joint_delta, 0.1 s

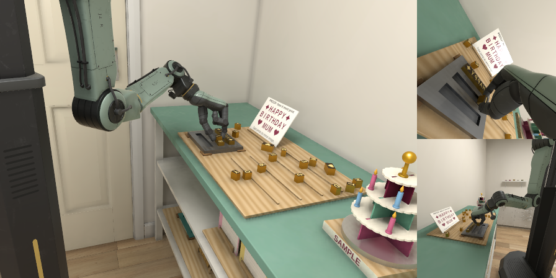R joints -21 -3 105 -47 -83 36, 521 -2 55, -5 -42 -91, 91 -40 13, 8, tips 20 38 149, 21 74 150, 8 55 76, -14 51 68. Torso joints 716. Base. Camera -246 -674 452, 68 63 -38, 70 -71 6

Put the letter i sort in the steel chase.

R503507492501491505492t501509497i502490497m500499501r500500500 B500500500
